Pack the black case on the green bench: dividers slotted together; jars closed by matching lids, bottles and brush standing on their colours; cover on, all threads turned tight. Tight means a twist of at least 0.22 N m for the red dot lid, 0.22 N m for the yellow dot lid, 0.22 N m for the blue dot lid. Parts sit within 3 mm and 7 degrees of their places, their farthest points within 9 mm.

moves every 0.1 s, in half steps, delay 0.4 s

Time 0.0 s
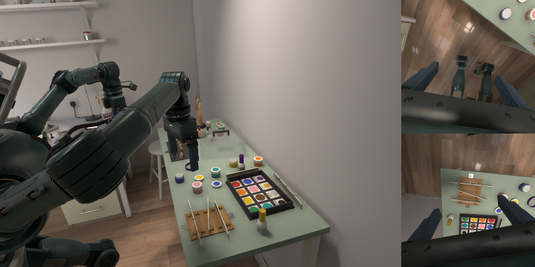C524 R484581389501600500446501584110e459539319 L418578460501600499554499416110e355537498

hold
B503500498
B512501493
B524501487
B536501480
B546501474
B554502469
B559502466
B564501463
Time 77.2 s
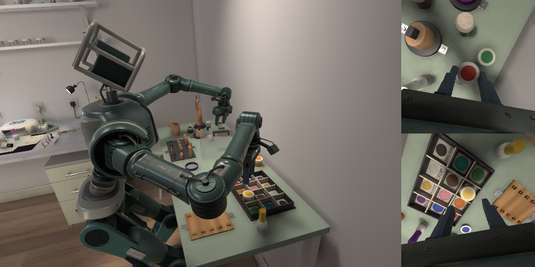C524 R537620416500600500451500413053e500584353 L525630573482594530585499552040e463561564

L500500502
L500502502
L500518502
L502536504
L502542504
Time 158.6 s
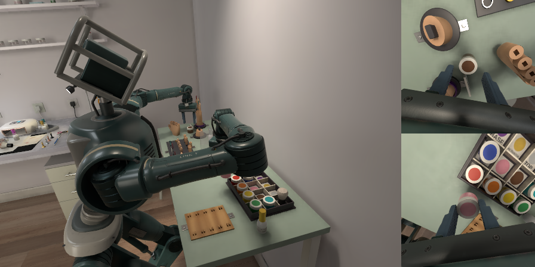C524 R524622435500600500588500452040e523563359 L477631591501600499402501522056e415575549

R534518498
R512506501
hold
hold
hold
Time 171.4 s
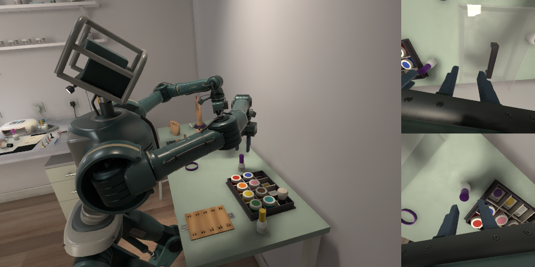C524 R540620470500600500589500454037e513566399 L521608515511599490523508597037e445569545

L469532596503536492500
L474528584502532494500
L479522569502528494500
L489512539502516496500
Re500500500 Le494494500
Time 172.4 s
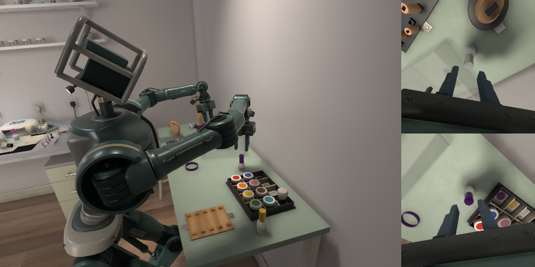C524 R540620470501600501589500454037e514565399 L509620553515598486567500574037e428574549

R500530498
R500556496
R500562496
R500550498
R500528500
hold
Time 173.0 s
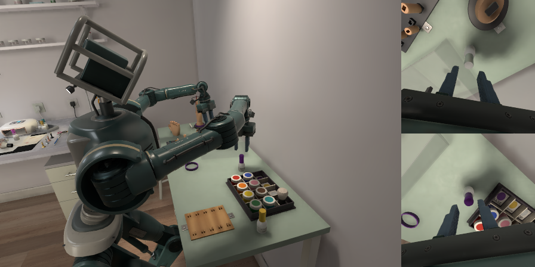C524 R540624470501600501589500454037e514568398 L509620553515598486567500574037e428574549

hold
R498500500498500500481
hold
hold
hold
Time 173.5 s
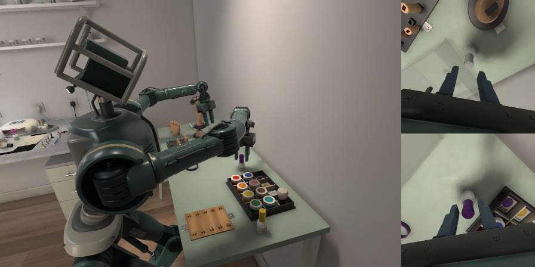C524 R540633470501600501589500454037e514572398 L509620553515598486567500574037e428574549

hold
hold
R500500500500500500496
hold
R500498498
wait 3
R502474500
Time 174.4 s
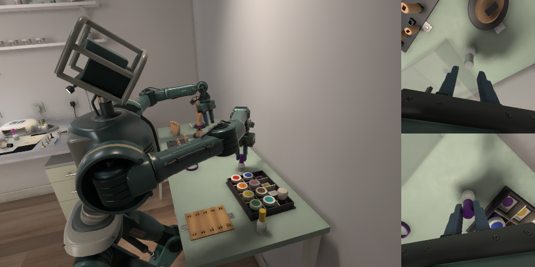C524 R540633470501600500589499454021e514572399 L509620553515598486567500574037e428574549

R504448494
R520436473
R538442451500502500500
R553462434502504502500
R555484428500504502500
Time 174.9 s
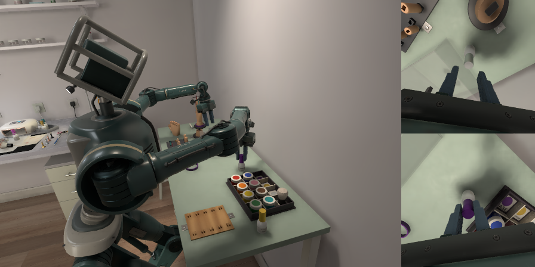C524 R540629469501600500589499454021e514569398 L510620553515598486567500574037e428574549

R551494433
R540498449500502498500
R524500470
hold
hold
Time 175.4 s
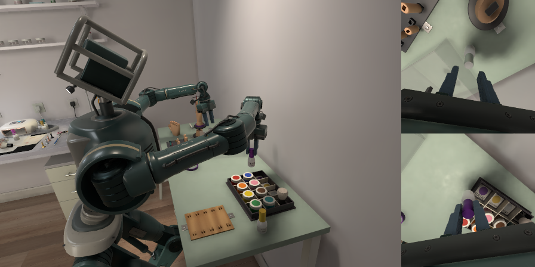C524 R551619454500600500588500452021e520565385 L510620553515598486567500574037e428574549

hold
R500526502498500502500
R502550504496500504500
R500560504496500504500
R500548502
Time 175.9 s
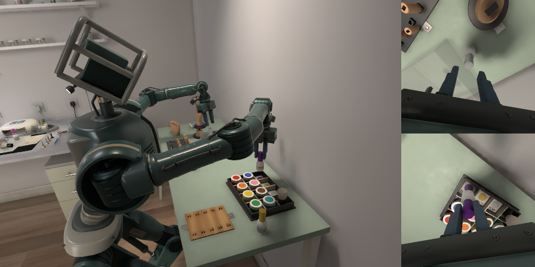C524 R555619449501600500587499451021e521565381 L509620553515598486567500574037e428574549

R500530500
R500512500500500500513
R500502500
hold
hold
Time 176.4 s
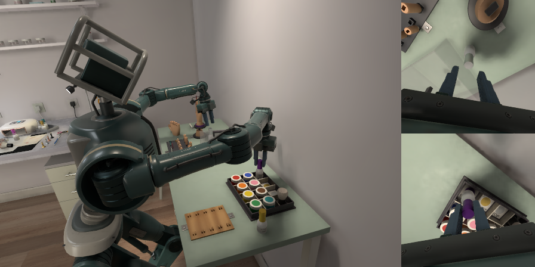C524 R555631450499600498587500451021e521571384 L509620553515598486567500574037e428574549

hold
hold
hold
hold
R500470496 L498528500
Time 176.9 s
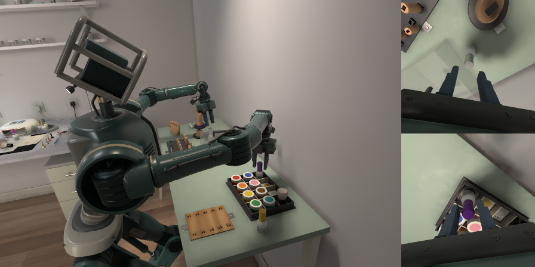C524 R555631450499600498587500451034e520571385 L509620553515598486567500574037e428574549

R501442488 L498556502
R503440454 L498562502
R506460418 L500548500500500500481
R509480394502500500500 L500526498
R510494390
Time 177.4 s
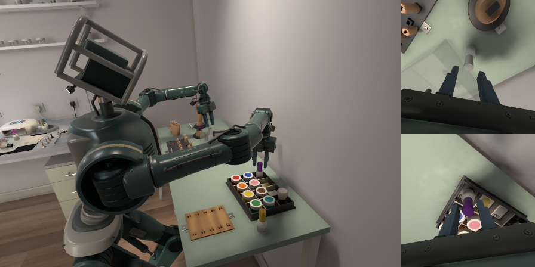C524 R556626449499600498587500451034e521568383 L509626553515598486567500574037e428575549

R508500388
R508500388e493490399
R510500390500500500500
R510498392 L500500500500500500496
R508500390
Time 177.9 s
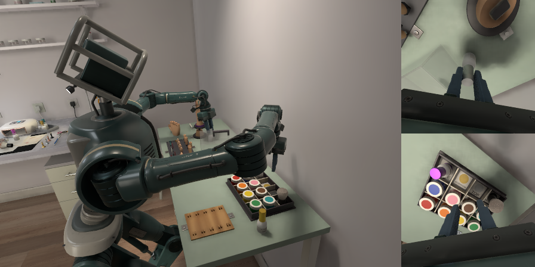C524 R557620423499600499587500451034e523564356 L509632553515598486567500574021e428577549

R510500388
R510500392500500500500
R510500392
R507500404
R505498422500500500500
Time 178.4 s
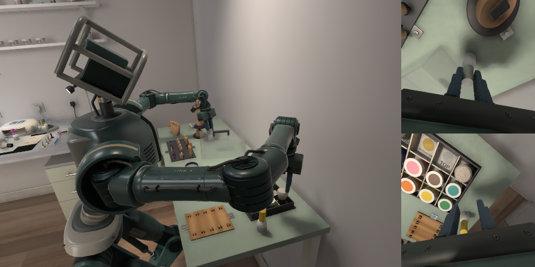C524 R560620393500600499587500451034e518564331 L509632553515598486567500574021e428577549

R503498456
R501500484
hold
hold
L500470502
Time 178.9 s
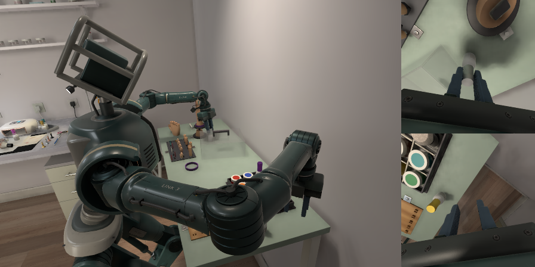C524 R561620371500600500587500451034e509566316 L509632553515598486567500574021e428577549

L500436502
L502406500
L502396494
L510398475502498500500
L519410453e526468494
Re500494500 L531434428500496500500e535474492
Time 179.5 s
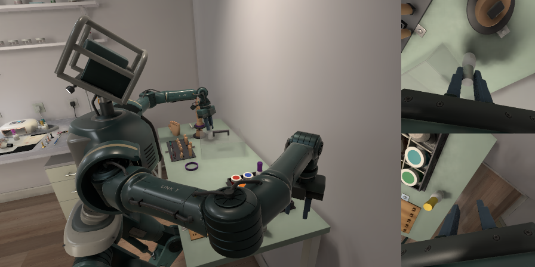C524 R561620371500600500587500451034e509566316 L509624553515598486567500574021e428575549

L538458410e545480491
L543474401500496500500
L543478403500494500500
R500500500 L543476401500494500500
L543478399498496500500
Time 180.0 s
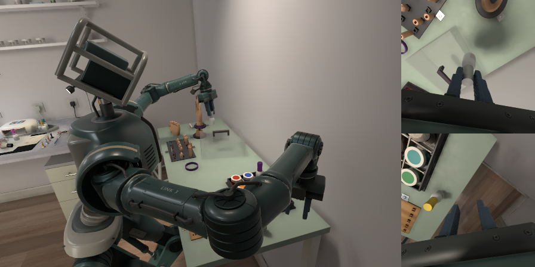C524 R561619371500600500587500451034e509565316 L514601541516598487566500575021e436568547

L541482401498496500500
L541486401500496500500
L543490399500494500500
L543496401
L543498399500496498500e563482454
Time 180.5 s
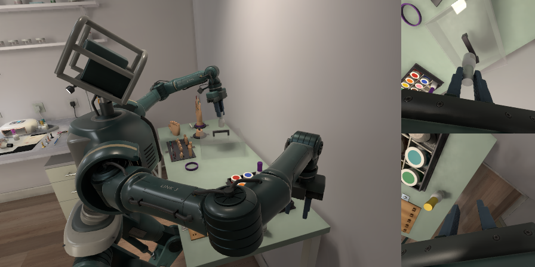C524 R561620371500600500587500451034e509565316 L525596515515598487562500578021e451564542

L543500399500494498500e564480448
L543502399
L543506401500496500500
L543514399500494500500
L541520399498494500500
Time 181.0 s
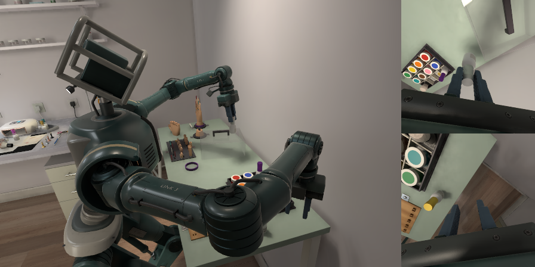C524 R561620371500600500587500451034e509565316 L537594488516598488559500581021e468560530

L541528403498496500500
L541534405500496498500
L541536405500494498500
L539536406
L539536404500496500500
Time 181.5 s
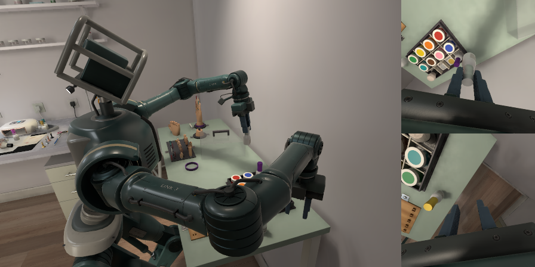C524 R561620371500600500587500451034e509565316 L548597461516598489555501584021e484560511

L541536407500494500500
L536532418
L529526434500498498500
L517512461
hold
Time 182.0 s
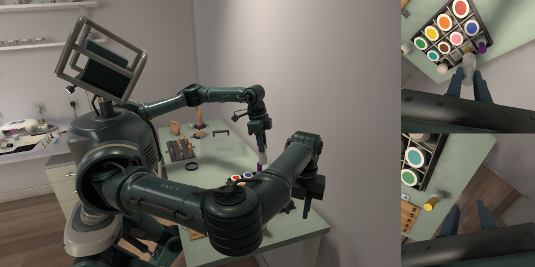C524 R561620371500600500587500451034e509565316 L559607435516598490551500586021e495563487

hold
L500500502
L500504500
L500522500498500502500
L502544500
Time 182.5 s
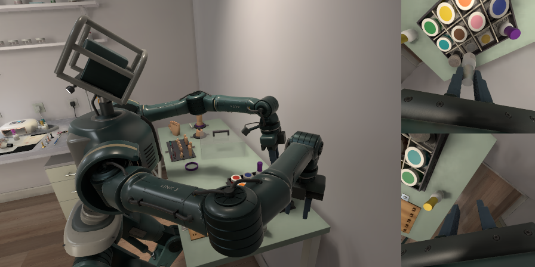C524 R561620371500600500587500451034e509565316 L564612424517598490550500587021e496565476

L502566502
L500576500
L498566500
L498544500
L500524500
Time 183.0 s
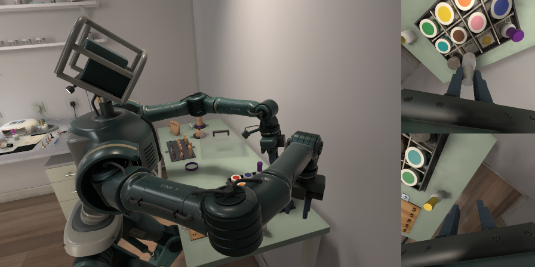C524 R561620371500600500587500451034e509565316 L564618424516598489550501587021e497570476

L500510500498500500513
L500502500
hold
hold
hold
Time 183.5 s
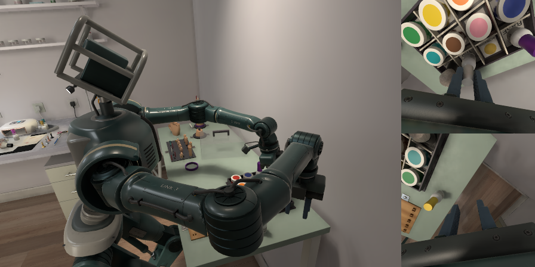C524 R561620371500600500587500451034e509565316 L564631424517598489550501587021e497575477

hold
R479500515500500500503 L500468504
R454500529500498500500 L495440512502498500500
R433498541 L481436545502492502500
R427500547500496500500 L464456578500488506500
R431500545 L459472601499484508500
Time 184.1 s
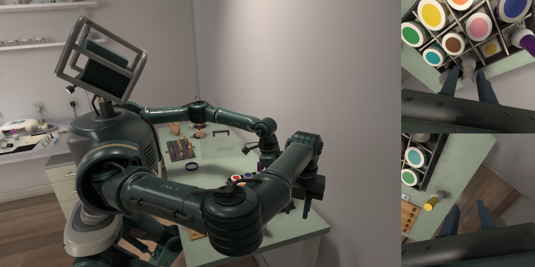C524 R560620372500600500587500451034e509565316 L564629424516598489550502587034e497574477

R443500536500498500500 L454482607501482508500
R467500520502498500500 L454488607501482508500
L454490607501482508500
L455492605501484508500
L455490605502484506500e449486577
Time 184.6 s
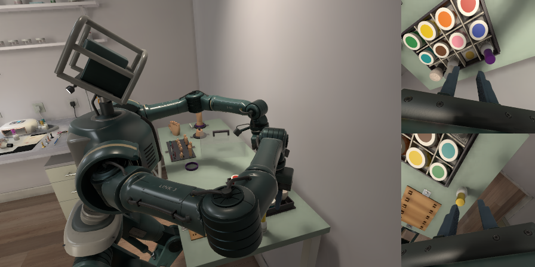C524 R543620383501600499589499454037e509565315 L555618444514599491539503592034e492568498

L454490607502482506500
L455488605501482508500
L454488607503484508500
L454488607504484506500
L455490603504484506500
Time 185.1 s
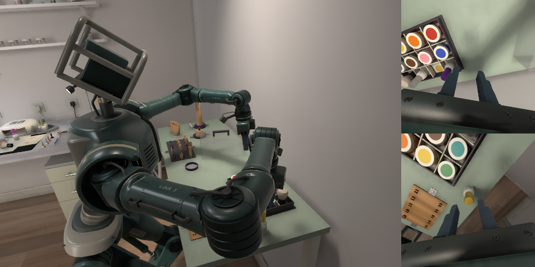C524 R541620384500600500589500454037e509565315 L543615472509599494524504597034e479566520

L457490603504482506500
L457490605504482506500
L457490603502482506500
L460490591502486506500
L467490576504488504500
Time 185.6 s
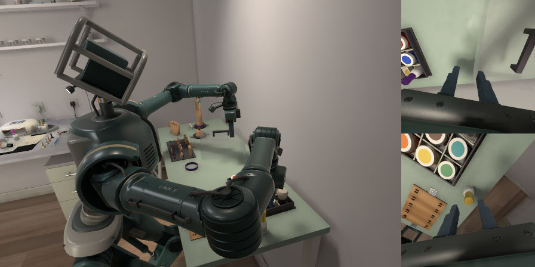C524 R541620384500600500589500454037e509565315 L531612500504600497508502600034e463566535

L481494543
hold
hold
L502500500
R500504500
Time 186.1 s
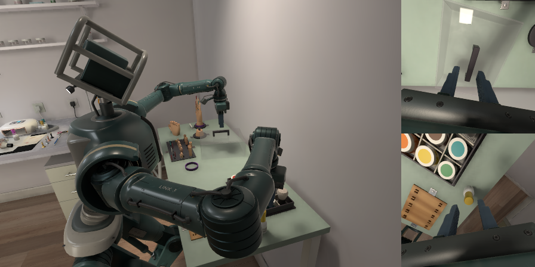C524 R541620384500600500589500454037e509565315 L522610522501600499496501600034e451566542

R498530498
R498554496e502514500
R498560496
R500548500 L500502500
R500530500
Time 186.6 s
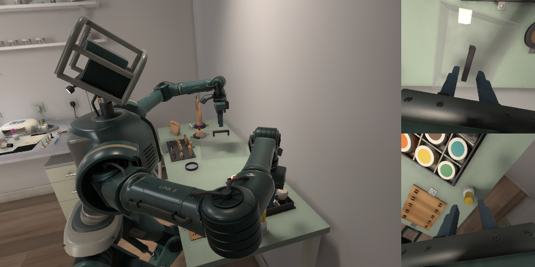C524 R541622384501600500589500454037e509566315 L522610522501600500496500600034e451566542

R500510500
hold
R500498500498500500481
hold
hold
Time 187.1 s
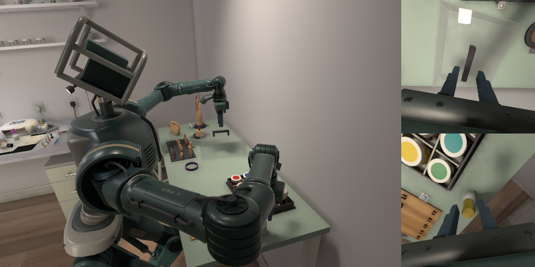C524 R541633383500600500589500454037e509569315 L522610522501600500496500600034e451566542

hold
hold
hold
R502470502502500500496
R503440510
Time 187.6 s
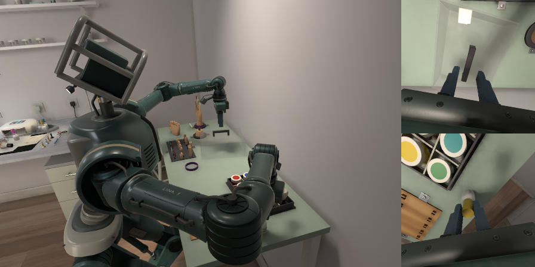C524 R541632383500600499589499454021e509569315 L522610522501600500496500600034e451566542

R510420531500502498500
R516414551
R521414566e528456562
R523422570500502500500e527456570
R526436580e528464582
R530450590e528472592
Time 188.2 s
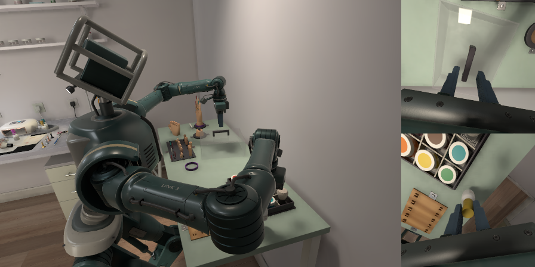C524 R543617389501600500588499453021e512563320 L522610522501600500496500600034e451566542

R533474597500502500500e525484600
R533496601e521494604
R533514599
R533520597500502498500
R530522588
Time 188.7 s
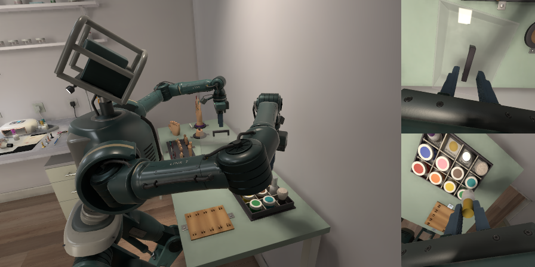C524 R550602411500600500588500452021e519555343 L522610522501600500496500600034e451566542

R525520570
R515512539
hold
hold
hold
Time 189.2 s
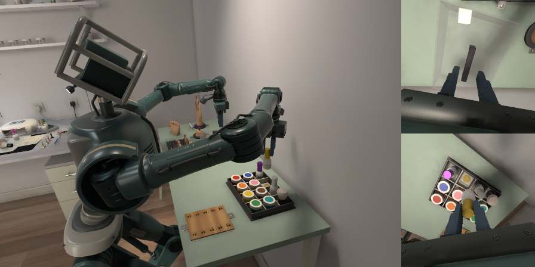C524 R558606435500600499587500451021e522557369 L522610522501600500496500600034e451566542

R500528498500500502500
R500558498498500504500
R502584498498500504500
R500592500
R498582500
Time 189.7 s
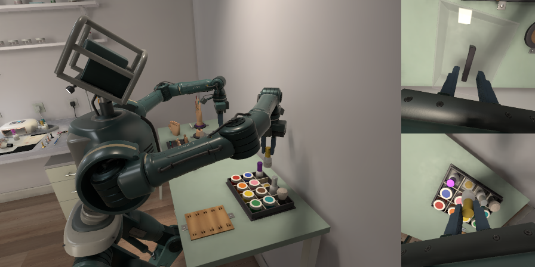C524 R559609437500600500587500451021e522559371 L522610522501600500496500600034e451566542

R500558500
R500528500
R500512500500500500513
hold
hold
